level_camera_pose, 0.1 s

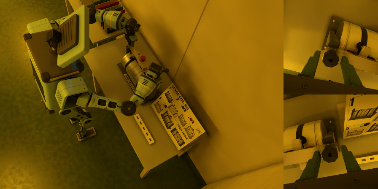R 244 1543 848, 14 99 8, 50 0 -87, 45. L 56 1541 1185, 2 100 2, 57 0 -82, 46. Base. Camera 1826, 8 90 43, 100 -9 0
R561886462514599508550500413045 L514885546502600502557500418046 B500500500

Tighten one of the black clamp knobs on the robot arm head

R561886462502600501549500413045 L514885546500600500582500443046
